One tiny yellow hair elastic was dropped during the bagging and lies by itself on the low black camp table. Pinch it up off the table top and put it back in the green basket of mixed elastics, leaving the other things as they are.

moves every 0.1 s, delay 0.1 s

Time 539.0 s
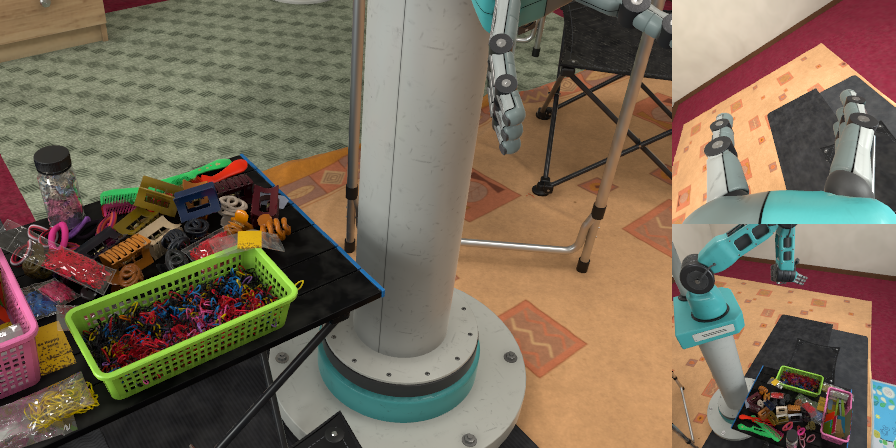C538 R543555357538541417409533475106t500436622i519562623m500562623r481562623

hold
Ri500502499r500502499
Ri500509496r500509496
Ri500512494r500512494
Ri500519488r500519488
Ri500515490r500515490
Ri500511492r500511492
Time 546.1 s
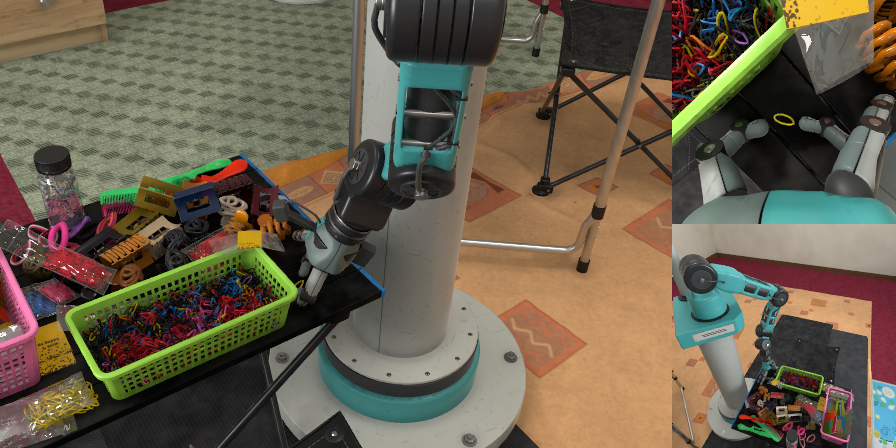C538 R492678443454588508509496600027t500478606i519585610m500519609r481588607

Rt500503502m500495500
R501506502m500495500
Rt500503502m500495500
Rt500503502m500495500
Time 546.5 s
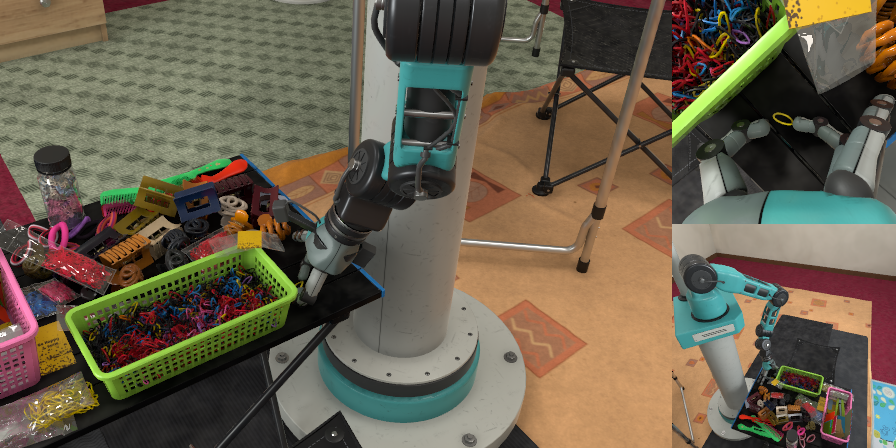C538 R492678442454588507509496600020t500479606i519585610m500514609r481589606

Rt500503502m500495500
Rt500504502m500495500
Rt500504502m500495500
Rt500504502m500495500
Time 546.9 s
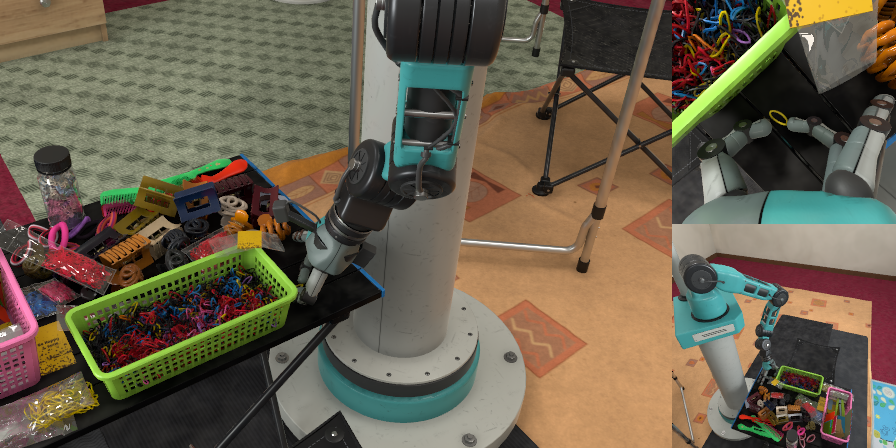C538 R492678442454588507508496600012t500481606i519585610m500508609r481589606

Rt500504502m500495501
Rt500504502
Rt500504502
Rt500504502m500495501
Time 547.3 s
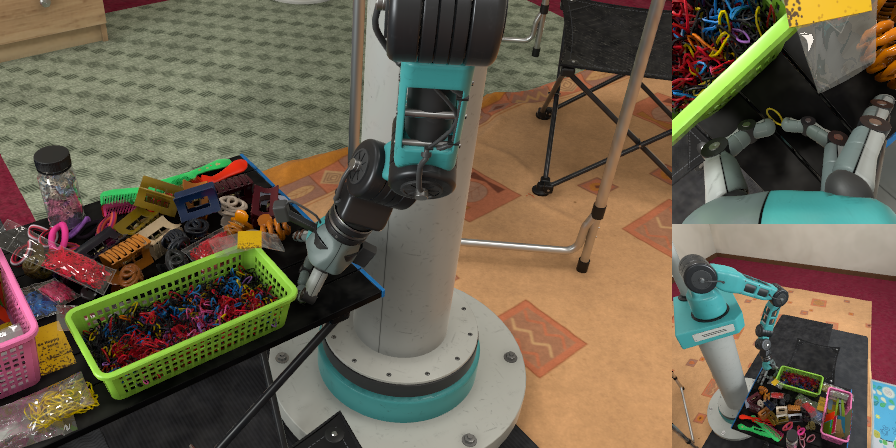C538 R492678442454588507508496600004t500485606i519585610m500503609r481588606

Rt500504501m500495500
Rt500504501
Rt500504502
Rt500504502
Rt500504502
Rt500502501m500500501
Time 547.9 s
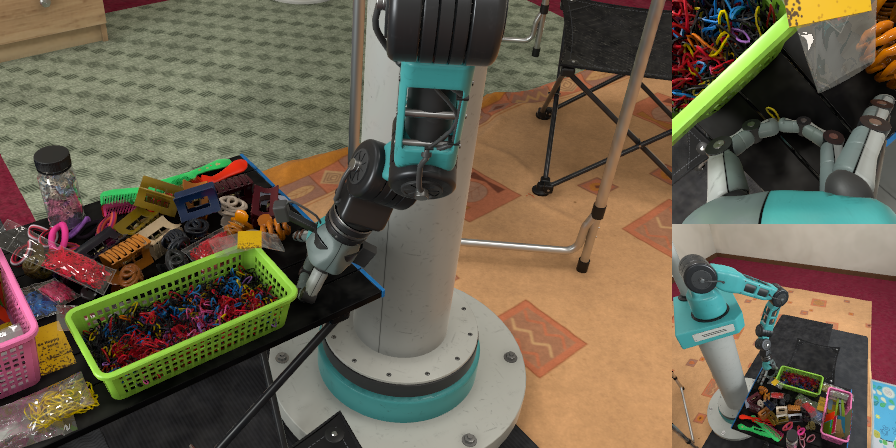C538 R492678442454588507508496600000t500489606i519585610m500500609r481588606

Rt500501500i500501499m500497498r500498502
Rt500503499i500499501m500494496r500495504
Rt500505499i500495504m500492495r500493506
R500501502t500505499i500493505r500492507
R501495502i500494505r500491508
R504490502t500505498i500494504m500492495r500491507
R508485503i500494504m500491494r500492506
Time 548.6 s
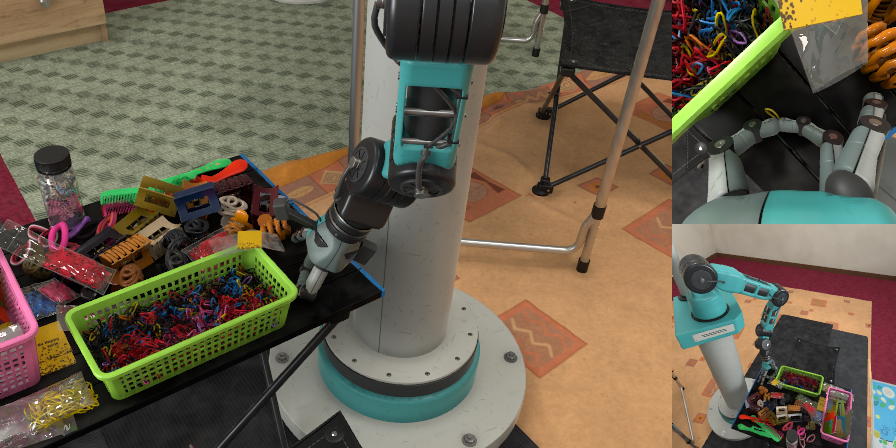C538 R493677443454588508509495600000t500489607i519579615m500500609r481582612

R509478504m500492495
R508472503t500503499i500496503m500495497r500495503
R504467502i500498501r500497501
R501467501i500501499r500499500
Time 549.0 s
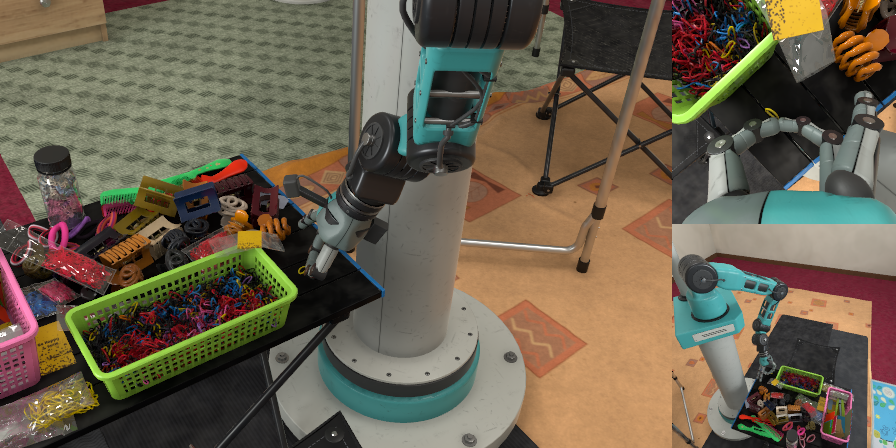C538 R496666445454588507508496600000t500489608i519573618m500500610r481574618

R500479501i500505496r500499500
hold
Rr500501500
Rr500501500
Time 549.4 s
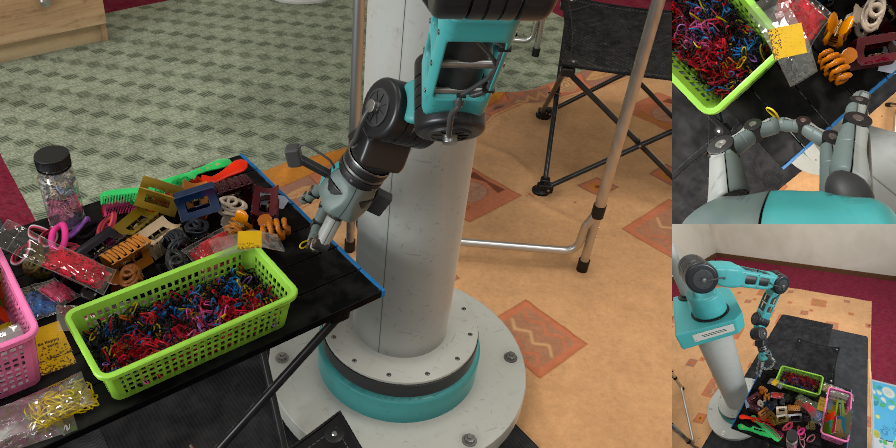C538 R496659445454588507508496600000t500489608i519574618m500500610r481573618

R499499499500501500500i500506496
R495491496500506500500
R489483492500512500500
R479481485500517501500
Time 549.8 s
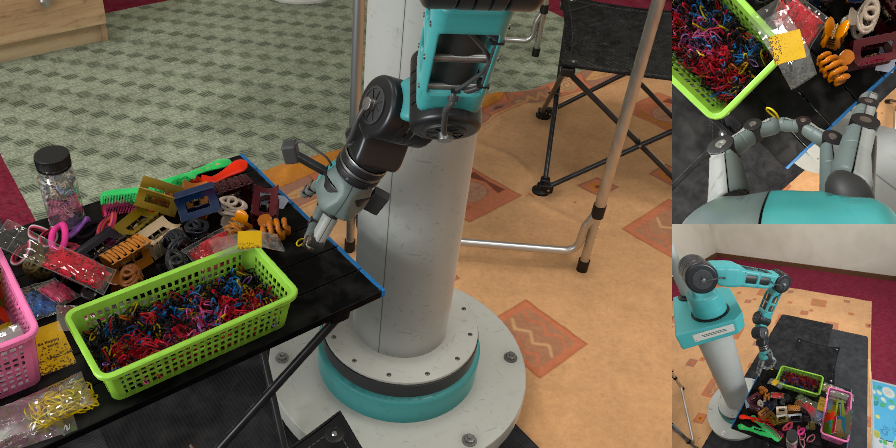C538 R494655443454588511518496598000t500489608i519578615m500500610r481574618

R469483480500520501500
R463491476501521500500
R460498473501520500500
R458502472500519500500
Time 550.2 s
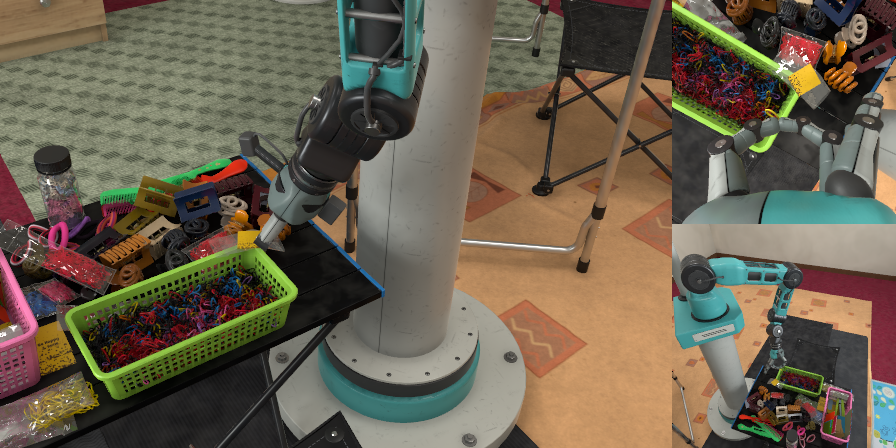C538 R478651433459588525546496589000t500489608i519579614m500500610r481574618

R457503472500519501500
R458503472500519501500
R459504472500518500500
R464511476500515500500
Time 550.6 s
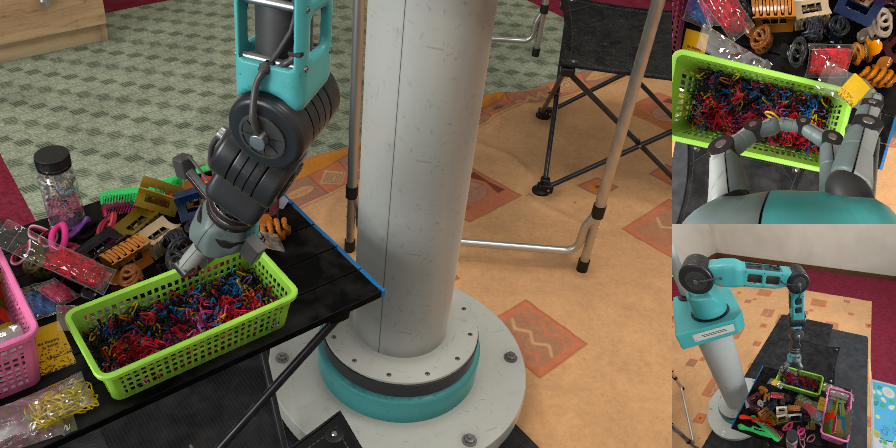C538 R460652421468588536569496572000t500489608i519579614m500500610r481574618

R473518482500512500500
R484526489500507501500
R493530496500503501500
R499527499
